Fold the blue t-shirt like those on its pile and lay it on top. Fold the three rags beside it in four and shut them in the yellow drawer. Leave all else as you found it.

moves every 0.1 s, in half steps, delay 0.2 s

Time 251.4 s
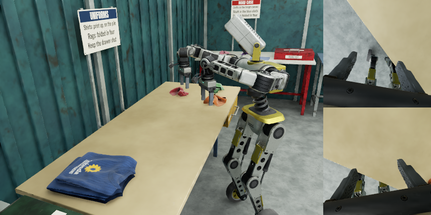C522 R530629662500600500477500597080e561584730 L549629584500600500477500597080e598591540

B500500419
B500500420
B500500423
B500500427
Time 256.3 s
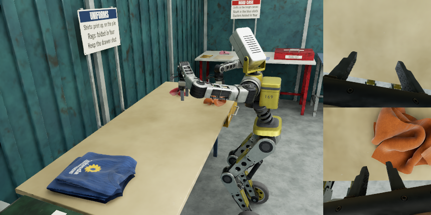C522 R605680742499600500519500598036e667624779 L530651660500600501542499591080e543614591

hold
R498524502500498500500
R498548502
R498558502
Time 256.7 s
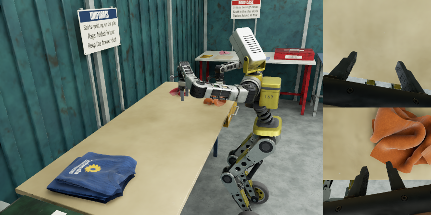C522 R605682742500600500518500598036e667624779 L530651660500600501542499591080e543614591

R498558502500498502497
R498556502500498502497
R498552504
R498532502
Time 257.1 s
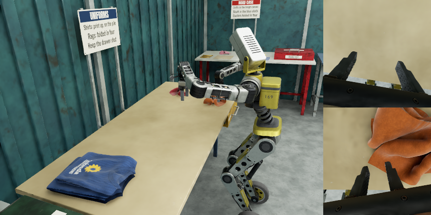C522 R605695742500600500517500599033e666628780 L530651660500600501542500591080e543614591

R500512500
hold
hold
hold
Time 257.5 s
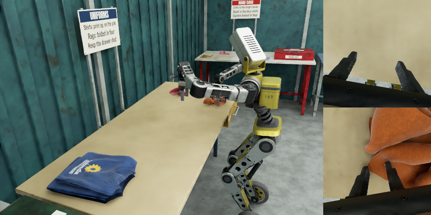C522 R605699743500600500517500599033e665629780 L530651660500600501542500591080e543614591

R500502500
R500504500
R500506500
R500506500
R500506500
R500506500
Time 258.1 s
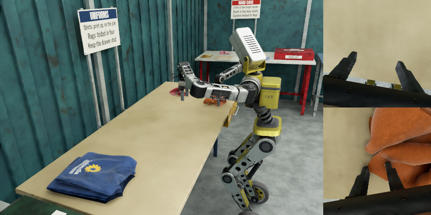C522 R605700743500600500517500599033e665629780 L530651660500600501542500591080e543614591

R500508500
R500508500
R500508500
hold
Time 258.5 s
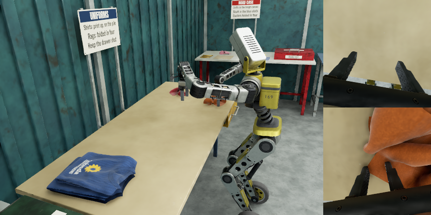C522 R605701743500600500517500599033e665630780 L530651660500600501542499591080e543614591

hold
R500506500
hold
R500506500500500500496
R500506502
R500506504500500500496
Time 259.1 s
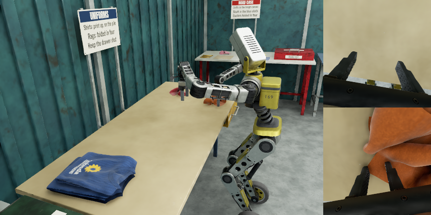C522 R605701743500600500517500599029e665630780 L530651660500600501542499591080e543614591

R501506506
R503506506500500500496
R503506508
R503506508500500498495
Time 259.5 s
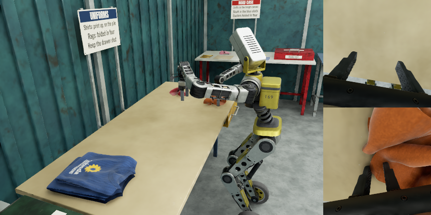C522 R605701743499600500517500599021e665630780 L530651660500600501542499591080e543614591

R503506508
R503508506500500500496
R503508508
R503506508500500500497
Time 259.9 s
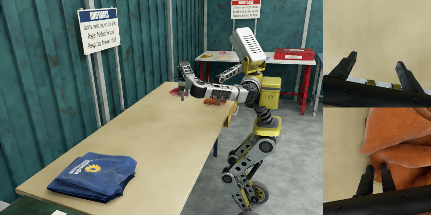C522 R605701744500600500517500599012e666630780 L530651660500600501542499591080e543614591

R501506508
R501508506500500498497
R503506506
R503506506
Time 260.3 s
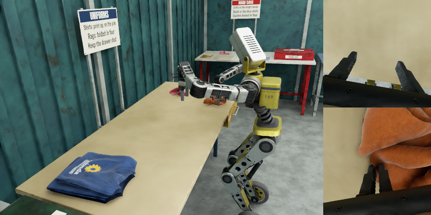C522 R605701746500600500517500599002e667630780 L530651660500600501542499591080e543614591

hold
hold
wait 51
R503484506502496500500 L500492496504512500497
R503462510502492500500 L499482492508522499496
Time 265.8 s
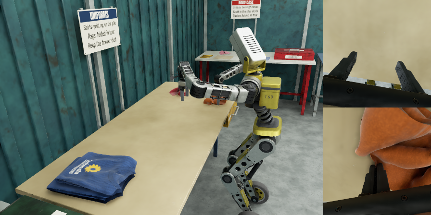C522 R605701746500600500517500599002e667630780 L530651660500600501542499591080e543614591

R501446510500490500500 L499476488508526499500
R499444510500490500500 L499476488508526497500
R499446510500490500500 L499476490510528497500
R501446510500490500500 L499478488510528499496
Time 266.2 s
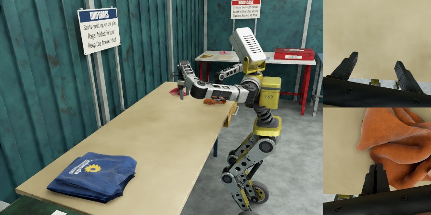C522 R605692748500600500511500599002e670628779 L530647658501600505555495583076e544614587

R501446510500490500500 L499478488508526499500
R499446510500490500500 L499478490508526499500
R499446510500490500500 L499476490508526499500
R499444508502490500500 L499476488510526497500
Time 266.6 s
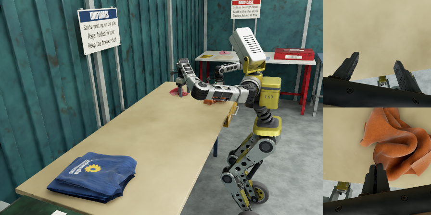C522 R606681750500600500503500600002e672626779 L529642656504599512571489570072e545614584

R492438505507484505500 L499476488512526499500
R482430500511476511500 L499476488514524501497
R478424496513474513500 L499474488514522503497e508496479
R478424496514474515500e490470499 L499474488514522503500
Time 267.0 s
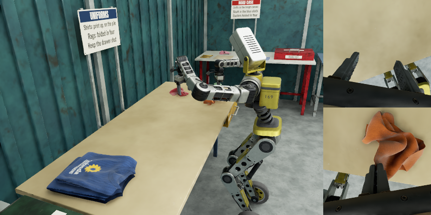C522 R604667752496600503493497600002e671623779 L529637653508598519583483553072e546615581

R478426498512474515500 L499474488516522500500
R478424498512474515500 L499474488516520500500
R478424496514474515500 L497474488516520500500
R478424496514474515500 L499474488514522503500
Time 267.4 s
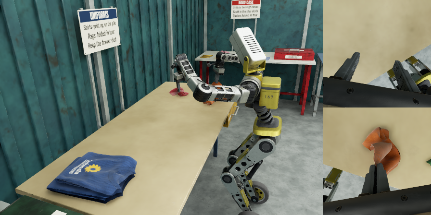C522 R600651751484598511474485596002e668617778 L529631651511595529591479536069e547615576

R478424496513472513500 L499474488514522503500
R478424496514472515500 L499474488514522501500
R478424496514474515500 L499472488516522500500
R475424494514474515500 L501474488516522502500
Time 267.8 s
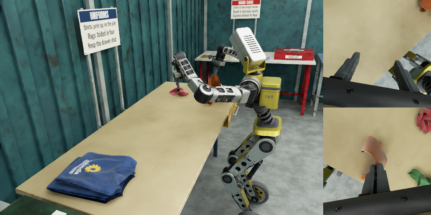C522 R595634750471594516458472586002e664612778 L529626648515592537596477519069e548615574

R468426483515476513500e473462489 L503478492517520504500
R463430470517480510500e460452484 L506484495517518506500
R460432464517482508500e452450479 L506486497517518506500
R458432464519482508500e453450476 L506486497517520506500
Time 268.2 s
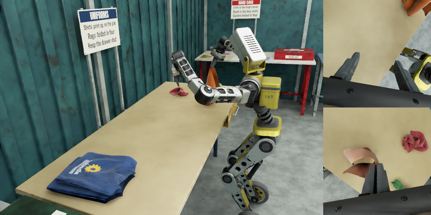C522 R589618747459589519446459574002e658604775 L529620646519587546598478501069e549617572

R458432464519480508500e465444469 L508484497517520506500
R458432462519480508500e473444467 L508484497517518508500
R460432464517482510500 L508484497517518508500
R458430464517482510500 L506484497517518506500
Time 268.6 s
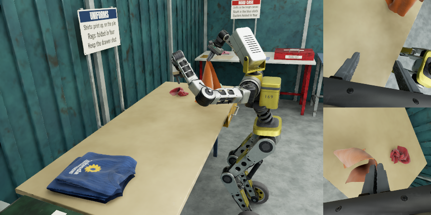C522 R580603740451583525439447559002e650592769 L530617645522582553597484484069e550618570

R458430464519480508500 L506486497517518506500
R458430462519480508500 L508486497519518508500
R460432462519482510500 L508484497519518508500
R462436466517482510500e478466460 L508486497515518507500
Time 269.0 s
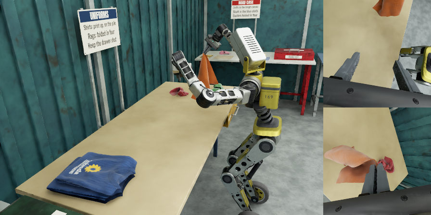C522 R571588732442577528435436542003e642583761 L532614645525576560595493470069e551620568

R476460478511488507500 L504492498508512503500
hold
hold
R500500502
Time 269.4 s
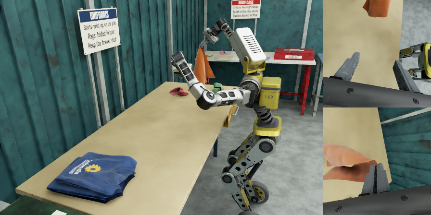C522 R564577725435571529435429528003e638579755 L533611644529571564591500459069e551621567

hold
hold
hold
hold
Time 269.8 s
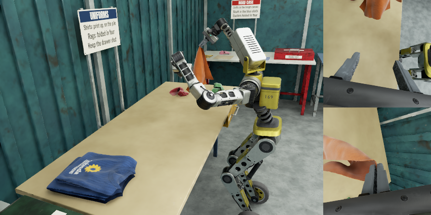C522 R564577726435570529436429528003e638579755 L533611644529571564591500459069e551621568

hold
hold
hold
hold
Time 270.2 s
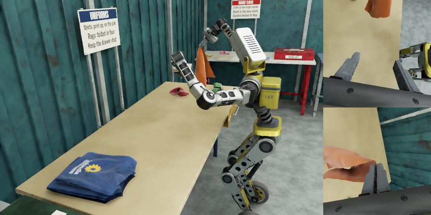C522 R564577726435570529436429528003e638579755 L533611644529571564591500459069e551621568

hold
hold
hold
hold
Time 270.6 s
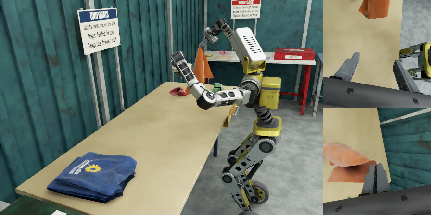C522 R564577726435570529436429528003e638579755 L533611644529571564591500459069e551621568

hold
hold
hold
hold
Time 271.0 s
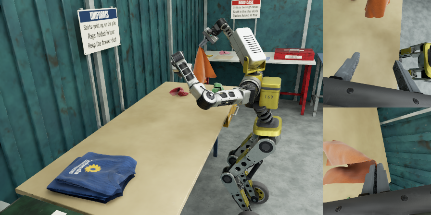C522 R564577726435570529436429528003e638579755 L533611644529571564591500459069e551621568

hold
hold
hold
hold
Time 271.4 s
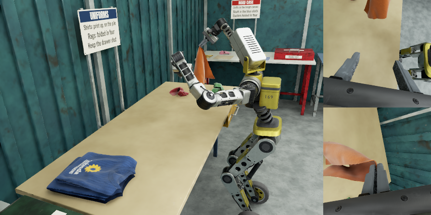C522 R564577726435570529436429528003e638579755 L533611644529571564591500459069e551621568

hold
hold
hold
hold
